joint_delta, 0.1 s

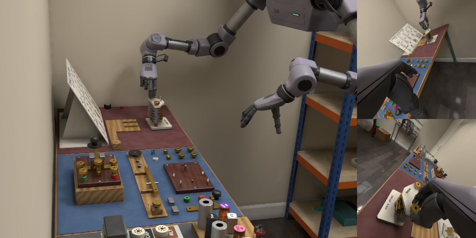R joints 20 24 78 60 -87 -72, 512 -341 134, 1 4 -100, 36 93 4, 18, tips 14 31 124, 22 64 125, 5 64 125, -11 40 62, -27 38 56. L joints -17 37 127 56 -68 -30, 368 289 189, 3 -4 -100, -64 77 -5, 96, tips 15 12 123, 26 -105 124, 5 -106 125, -16 -106 122, -40 -102 103. Torso joints 564. Base. Camera 1276 1428 721, -43 -84 -34, -90 44 5

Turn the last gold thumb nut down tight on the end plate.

R404503622423648750485t502511497i499493498m500494498r500500497l500500498 L499500500499500500500 B500500500
